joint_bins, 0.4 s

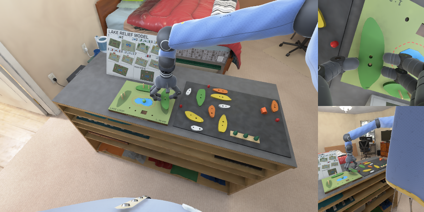R joints 97 11 -110 101 -69 1 76, 702 93 71, 4 1 -100, -22 98 0, 43, tips 0 -34 160, 15 31 160, -15 31 161. Torso joints 768. Base. Camera 132 12 717, 61 13 -78, 20 -98 0

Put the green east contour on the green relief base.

123 127 126 126 130 124 126 47 128 128 128 128 128 128 128 128 128 128 128 128 128
